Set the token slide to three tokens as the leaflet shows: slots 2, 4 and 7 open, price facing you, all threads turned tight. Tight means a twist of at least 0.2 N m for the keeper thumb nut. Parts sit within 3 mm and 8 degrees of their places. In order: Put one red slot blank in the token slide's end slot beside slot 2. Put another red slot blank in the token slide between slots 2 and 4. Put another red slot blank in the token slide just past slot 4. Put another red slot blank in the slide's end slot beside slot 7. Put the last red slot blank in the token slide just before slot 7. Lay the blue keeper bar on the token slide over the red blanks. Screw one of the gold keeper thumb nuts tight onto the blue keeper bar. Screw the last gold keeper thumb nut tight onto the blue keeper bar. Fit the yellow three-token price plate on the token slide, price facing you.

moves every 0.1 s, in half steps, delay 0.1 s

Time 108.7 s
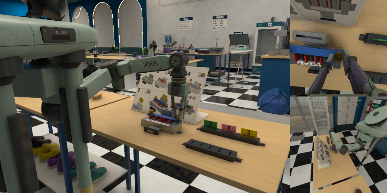C514 R535581485500600500579500439025e456535525

R502502502500616500500
R502502502500616500500
R502502500498616500500e500500500
R502502500498614500500e498488498
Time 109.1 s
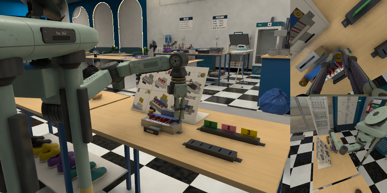C514 R535581485500600500510500401025e456537525

R502502500500616500500
R502502500500618500500
R502502500498618500500e498498500
R502502498498616500500
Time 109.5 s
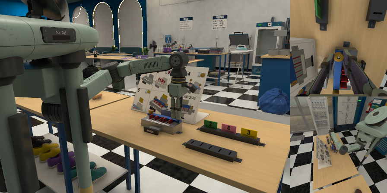C514 R535581485500600500434500425025e456537525

R502502498500618500500
R502502498498614500500e502496498
R502500498498616500500
R502500498500616500500
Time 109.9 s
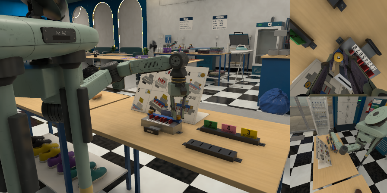C514 R535581485500600500400500498025e456536525

R500500498500614500500e500500500
R500500498500614500500e498488498
R500500498500614500500
R500500498498614500500e500500500
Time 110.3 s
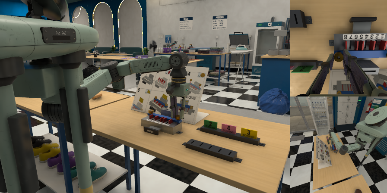C514 R535581485500600500431500572025e456536525

R500500498500614500500e498490498
R500500500500616500500
R500500500500606500500
R500500500500568500500
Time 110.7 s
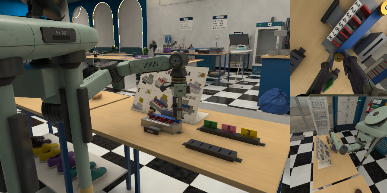C514 R535581485500600500506500600025e456536525

hold
hold
hold
R500500500500500500510
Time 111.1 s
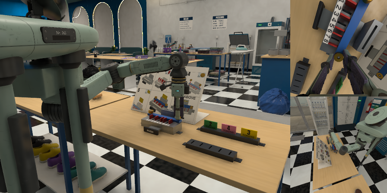C514 R535581485500600500526500597025e456538525

R500500500500500500507
hold
hold
R500500500500476500500
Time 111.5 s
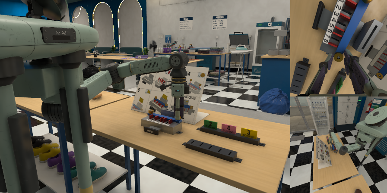C514 R535581485500600500526500597032e456538525

R500500500500432500500
R500500500500398500500
R500500500500386500500
R500500500500384500500
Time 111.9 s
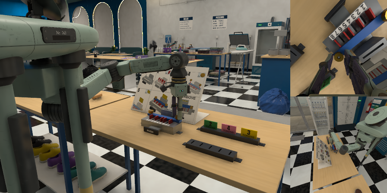C514 R535581485500600500475500597032e456535525

R500500500500386500500
R500500500500386500500
R500500500500386500500
R500500500500386500500
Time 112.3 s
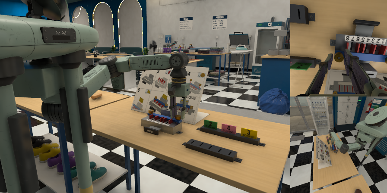C514 R535581485500600500412500548032e455530524

R500500500500384500500e496490498
R500500500500384500500
R500500500500384500500e498498500
R500498500500386500500e498504502
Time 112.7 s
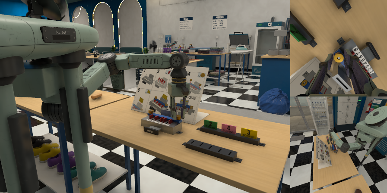C514 R535581485500600500406500467032e454526523

R500500500500386498500
R500502500500386500500e498500500
R500500500500386500500e500502500
R500500500500384500500e500506502
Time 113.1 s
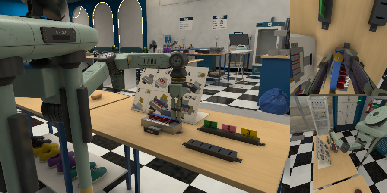C514 R535581485500600500459500409032e453525523

R500500500500384500500e500504502
R500500500500386500500
R500500500500386500500e500500500
R498498500500384500500e500502500
